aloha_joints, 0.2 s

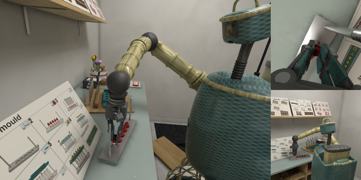R joints 122 0 77 105 119 71 -10, 499 280 78, 1 1 -100, 96 28 1, 17. Torso joints 407. Base. Camera 282 745 474, 28 -89 -35, -94 -33 8
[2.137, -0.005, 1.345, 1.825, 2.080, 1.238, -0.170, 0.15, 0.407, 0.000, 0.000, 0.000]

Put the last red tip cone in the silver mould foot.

[2.133, -0.007, 1.340, 1.828, 2.074, 1.232, -0.167, 0.10, 0.407, 0.000, 0.000, 0.000]
